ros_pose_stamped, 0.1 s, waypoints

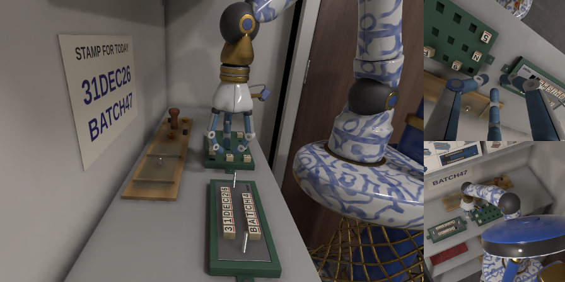R 442 126 80, 1 1 -100, -1 100 1, 23, tips 0 -20 146, 17 10 146, -17 10 146. Base. Camera 492 611 307, -3 -91 -40, -100 0 5
pose: {position: {x: 0.4420, y: 0.1262, z: 0.0802}, orientation: {x: -0.004, y: 1.000, z: 0.003, w: 0.004}}
gripper: {position: 0.0234}
thumb: {thumb_x: 0.0000, thumb_y: -0.0201, thumb_z: 0.1462}
index: {index_x: 0.0170, index_y: 0.0099, index_z: 0.1460}
middle: {middle_x: -0.0167, middle_y: 0.0098, middle_z: 0.1459}
base: {forward: 0.0000, left: 0.0000, turn_left: 0.000}

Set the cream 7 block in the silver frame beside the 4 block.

pose: {position: {x: 0.4369, y: 0.0437, z: 0.0797}, orientation: {x: -0.003, y: 1.000, z: 0.002, w: 0.002}}
gripper: {position: 0.0195}
thumb: {thumb_x: 0.0000, thumb_y: -0.0183, thumb_z: 0.1452}
index: {index_x: 0.0146, index_y: 0.0083, index_z: 0.1452}
middle: {middle_x: -0.0143, middle_y: 0.0082, middle_z: 0.1452}
base: {forward: -0.0001, left: 0.0006, turn_left: -0.001}
